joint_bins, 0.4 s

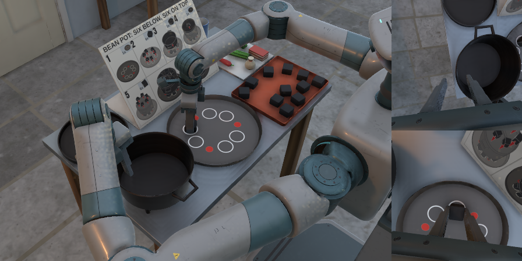R joints 90 3 -93 87 -90 87 -135, 575 100 24, 0 0 -100, 61 -79 0, 37. L joints 98 76 -81 109 104 -101 36, 493 462 165, 0 -13 -99, 0 -99 13, 54. Torso joints 570. Base. Camera -73 797 1040, 45 -50 -74, -74 -67 0

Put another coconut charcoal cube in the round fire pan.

130 128 129 129 129 129 129 107 128 128 128 128 128 128 128 107 128 128 128 128
